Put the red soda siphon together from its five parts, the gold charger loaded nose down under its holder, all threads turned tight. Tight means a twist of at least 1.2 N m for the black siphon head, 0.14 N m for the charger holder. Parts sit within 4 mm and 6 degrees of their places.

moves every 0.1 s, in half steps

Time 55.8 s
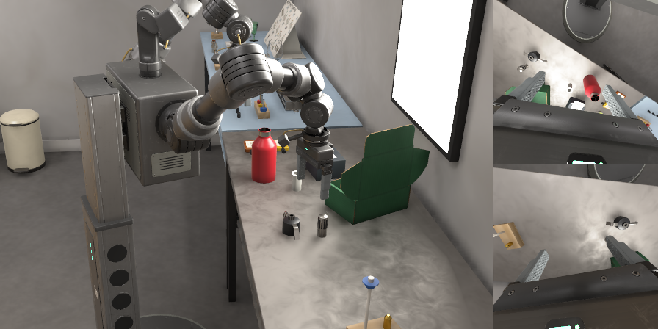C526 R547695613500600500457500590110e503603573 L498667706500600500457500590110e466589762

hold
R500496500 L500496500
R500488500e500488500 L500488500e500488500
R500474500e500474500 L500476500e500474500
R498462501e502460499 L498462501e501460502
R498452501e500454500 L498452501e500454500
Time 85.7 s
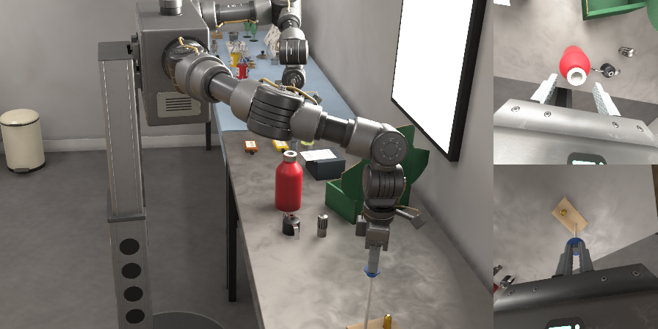C526 R575703539500600500483500402013e518617550 L539702705500600490518491402075e534609764

R497428594500482500500 L496456572457450506540e467508684
R497446625500476500500e496474500 L496478579455448510528e451532684
R498460638500472500500e510470508 L496496576454448516500
R499468635501470502500e526466520 L498506568454452520500
R499470635501468502500e535460528 L498518559453454523500
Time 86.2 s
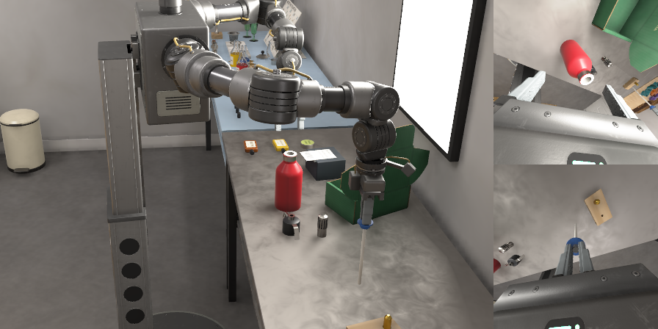C526 R575691570500600499505499400013e518610551 L538699723501588453560462429110e520618808

R497470636501466502500e541460534 L499530549454456525500
R496468639501464502500e549456543 L498546536454456529500
R497468641501462502500e555450554 L498558524455460534500
R496468639501462502500e557450562 L498564513454464536500
R493470639503462501500e557456569 L500568504452466537500
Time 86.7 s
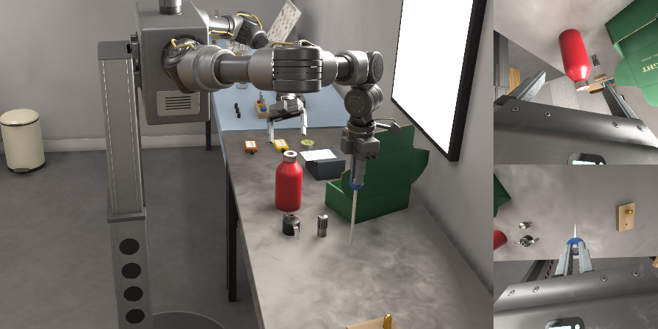C526 R574683600501600498533498405013e530599562 L538710730502567426586462467110e500641828

R488470637503460501500e554460572 L501570490453468539500
R481468637501460502500e554456580 L502572476454470544500
R471466636501460502500e547444588 L501570455455476545500
R463466633501460502500e540442592 L502568443458480543500
R456468630501460502500e536448593 L500556444468486533500
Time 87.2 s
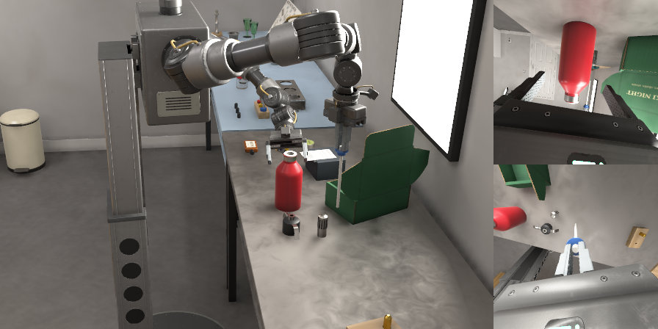C526 R567675637500600499565499424013e542586583 L538729721503532405600494501110e493666821

R450468627501460502500e532458595 L500542453479492519500
R445466627501462502500e528460599 L502520471491496508500
R443468624501464502500e521462603 L500508488
R443468628501464502500e517462611
R443468628501466502500e511464617 L498500501
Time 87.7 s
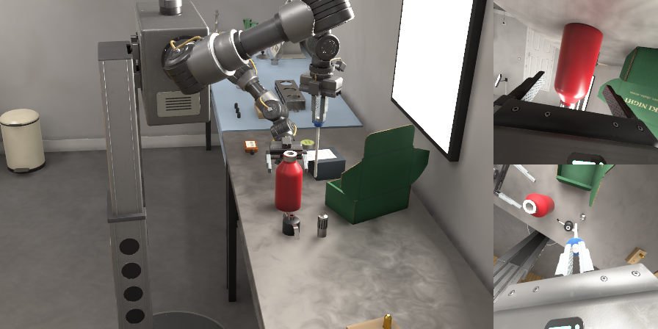C526 R554667668500600499586499449013e549576609 L538733716503526403600500504110e492674815

R443468628501468502500
R444468626502470499500
R445470623502472499500
R448476617502476499500
R460500586501482502500
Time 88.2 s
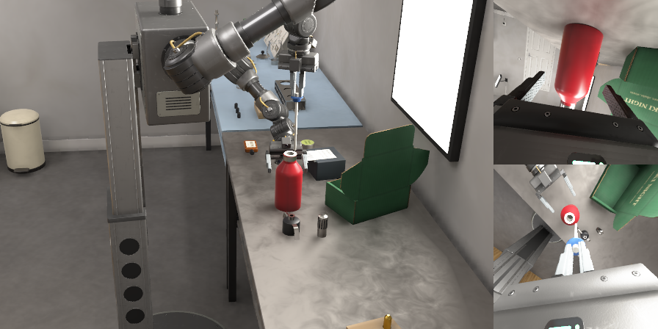C526 R541660696501600499595499469013e548569639 L538733716503526404600500504110e492674815

R475522552501490502500e498510557
R491524519
R499512503
hold
hold
